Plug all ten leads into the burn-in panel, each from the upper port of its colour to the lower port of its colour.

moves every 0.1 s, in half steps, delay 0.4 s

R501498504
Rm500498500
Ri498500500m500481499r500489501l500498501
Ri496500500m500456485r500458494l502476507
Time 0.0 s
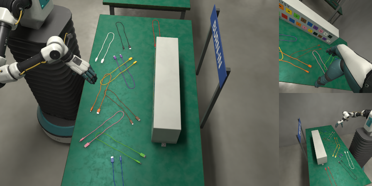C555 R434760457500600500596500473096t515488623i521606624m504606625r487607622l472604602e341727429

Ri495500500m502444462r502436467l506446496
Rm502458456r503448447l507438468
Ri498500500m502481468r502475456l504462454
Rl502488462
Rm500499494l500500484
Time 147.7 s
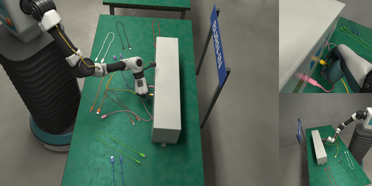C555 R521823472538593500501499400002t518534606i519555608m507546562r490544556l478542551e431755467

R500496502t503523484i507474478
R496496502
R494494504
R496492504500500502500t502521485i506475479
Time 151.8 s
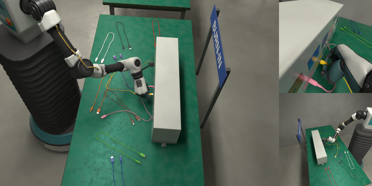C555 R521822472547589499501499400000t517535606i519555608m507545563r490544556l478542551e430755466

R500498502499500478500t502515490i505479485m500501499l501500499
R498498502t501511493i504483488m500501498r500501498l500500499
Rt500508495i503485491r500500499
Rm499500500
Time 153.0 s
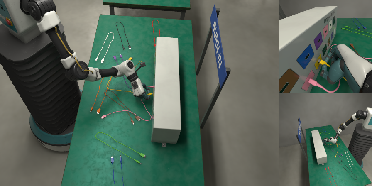C555 R522822472566575499501498400002t518533607i519554608m506546562r490544555l478542550e423759465

R500496504502500530500
R498496502500500526500
R498496502501500516500
R498496502
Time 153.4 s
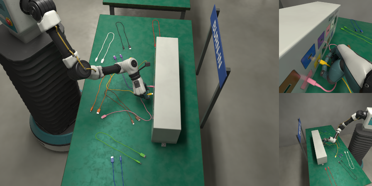C555 R521822472553585499501498400002t518533607i519554608m506545562r490544556l478542550e426756464

R498496502500500502500
hold
hold
R500496500
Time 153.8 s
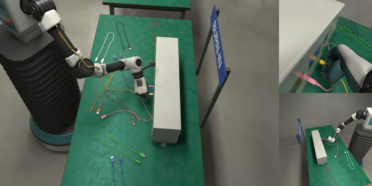C555 R520823472538593500502500400001t519533606i519554608m506545563r490544556l478542550e431754466

R502496498
R504496498
R504496500
hold
R502496502
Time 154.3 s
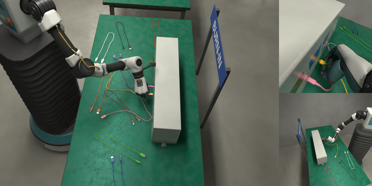C555 R520822472537593500502500400001t519533606i519554608m506545563r490544556l478542550e431754466

Rt500510494i503484489
Rt501513492i504482486
Rt502516490i505480484
Rt502520487i505477480
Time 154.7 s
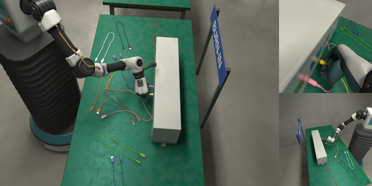C555 R521822472537593500501500400001t519533606i519554608m506545563r490544556l478542550e431754466

Rt503522485i506476479
Rt503523484i506475478
hold
hold
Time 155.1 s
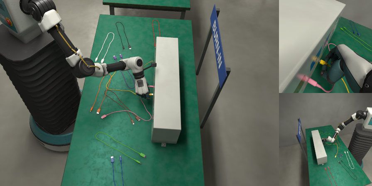C555 R521823472537593500501500400001t518534606i519554608m506545563r490544556l478542550e431754466

R502496504t503522485
hold
hold
hold
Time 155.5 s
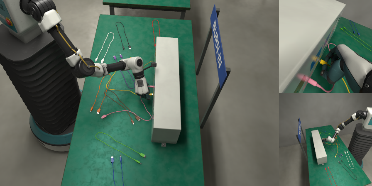C555 R521823472537593500501500400000t518535606i519554608m506545563r490544556l478542550e431754466

hold
R500498502
hold
hold
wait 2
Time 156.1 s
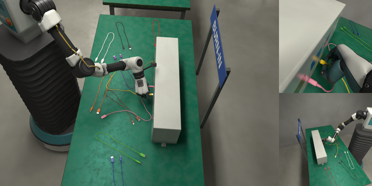C555 R521823472537593500501500400000t518535606i519555608m506545563r490544556l478542550e431754467

hold
R502498502
hold
hold
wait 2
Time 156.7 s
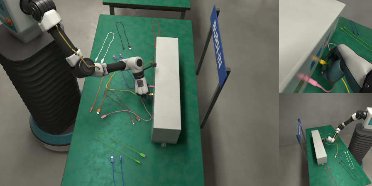C555 R521823472537593500501500400000t518535606i519555608m506545563r490544556l478542550e431754467

R502496502
hold
hold
hold
R502498502
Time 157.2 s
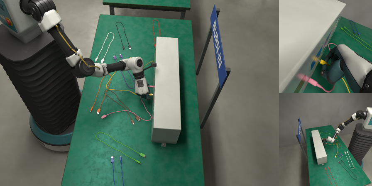C555 R521823472537593500502500400000t518535606i519555608m506545563r490544556l478542550e431755467

hold
hold
hold
R502496500
hold
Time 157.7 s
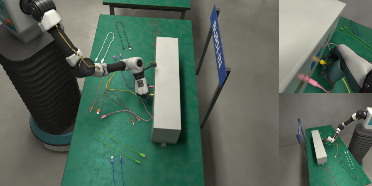C555 R521823472537593500501500400000t518535606i519555608m506545563r490544556l478542550e431755467

hold
hold
R500498500
hold
hold
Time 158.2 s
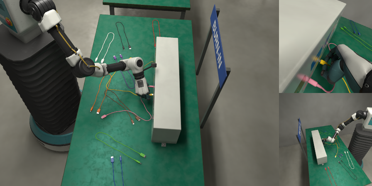C555 R521823472537593500502500400000t518535606i519555608m506545563r490544556l478542550e431755467

hold
R502496502500502506500
R502494502499504512500
R502492504499504512500
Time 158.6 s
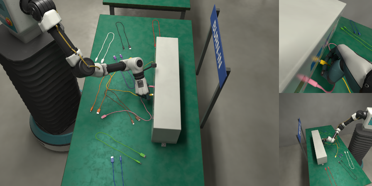C555 R521823471537593500502500400000t518535606i519555608m506545563r490544556l478542550e431755467

R502494504500506508500
hold
hold
R502494502500498502500
R502492502502496508500
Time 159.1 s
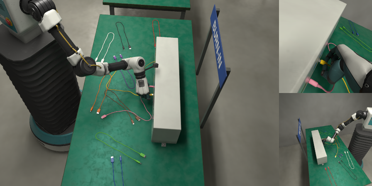C555 R521823472532595499500499400000t517535606i519555608m506545563r490544556l478542550e433755469

R502492502501498514500
R502492502501502516500
R502492504501504512500
R502492504502504506500
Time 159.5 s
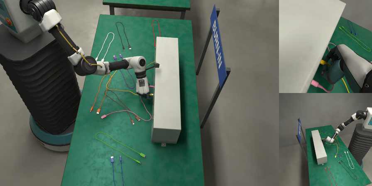C555 R521823472530595499498500400000t517535606i519555608m506545563r490544556l478542550e434755470

R502494504500504502500
hold
hold
R502496502
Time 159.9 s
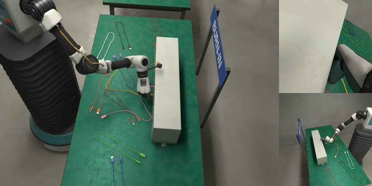C555 R521823472522597500498500400000t517535606i519555608m506545563r490544556l478542550e436754472

hold
R502496502500500504500
R504494502499500510500t505522485
R504494504501502510500
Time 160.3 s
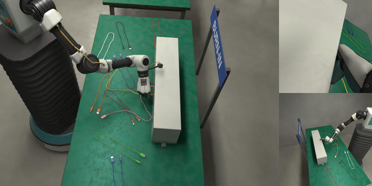C555 R521822472521598500496501400000t517535606i519555608m506545563r490544556l478542550e437754473

R504494504500506502500
R502496504498506492500
R502500502499500484500
R502500500499494486500
R504498498500488494500
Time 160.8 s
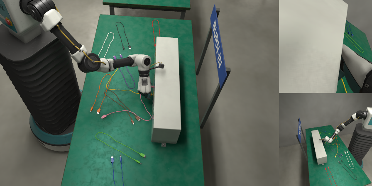C555 R521822472516599500495501400000t518535606i519555608m506545563r490544556l478542550e438753475

R504494498500490504500
R504492500499496512500
R504492502499502512500
R504494504500504502500
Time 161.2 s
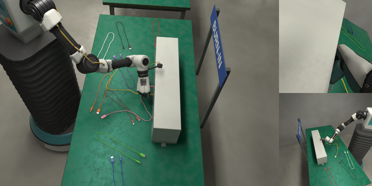C555 R521822472524597499495500400000t518535606i519555608m506545563r490544556l478542550e436754473

R502496504500504496500
hold
hold
R504496502498500504500
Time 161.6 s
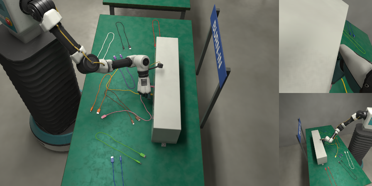C555 R521822472519598500498500400000t518535606i519555608m506545563r490544556l478542550e437753473

R504494502496500506500
R504494504494502504500
R504496504494504498500
R502498504494502494500
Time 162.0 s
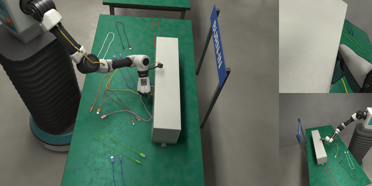C555 R521822472520598500496501400000t518535606i519555608m506545563r490544556l478542550e437754473

R502498502493498492500
R502498500492496496500
R502496500494494500500
R504494502496496506500
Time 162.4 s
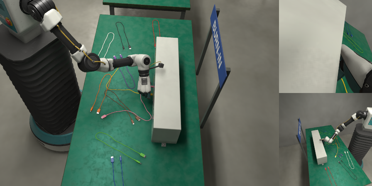C555 R521822472519598496495497400000t518535606i519555608m506545563r490544556l478542550e438755476

R504494502496500508500
R504496504494502504500
R502496504494502498500
hold
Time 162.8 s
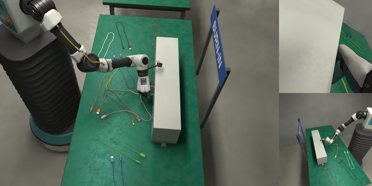C555 R521822472522597492497493400000t518535606i519555608m506545563r490544556l478542550e436756476

hold
R502498502501500488500
R502502502503500478500
R500504502504500472500
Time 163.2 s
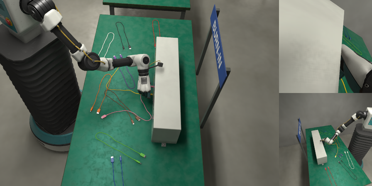C555 R521822472519597489497489401000t519535606i519555608m506545563r490544556l478542550e437757480

R500504502506502470500
R502504502506502470500
R502504502506502470500
R502504502504502470500
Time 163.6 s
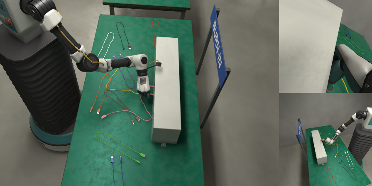C555 R521823472527596489496490401000t519535606i519555608m506545563r490544556l478542550e435757477

R502504502504502470500
R502504502506502472500
R500502502506502474500
R500500502503502482500
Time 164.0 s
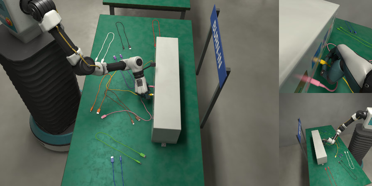C555 R522824472545589493493495400000t519535606i519555608m506545563r490544556l478542550e430759473

R500498502
Rt503519488i505477482m500501499
Rt503517489i505478483
Rt503520487i506476480
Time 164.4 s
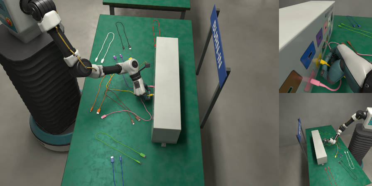C555 R522825472562579495491500400000t519535606i519554608m506545563r490544556l478542550e426760471

R500494500500498506500t504522485i507475478
R500492500499496516500m500500501
R500490498498496526500t503522485
R500488498498496530500
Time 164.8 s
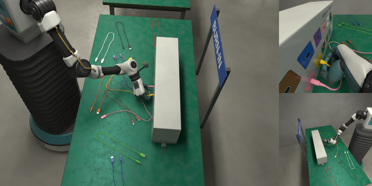C555 R523825472564576495491501400001t519534606i519554608m506545562r490544556l478542550e425761471

R500488498498496530500
R500488500498496530500
R500488500499496524500
R502492500499498514500
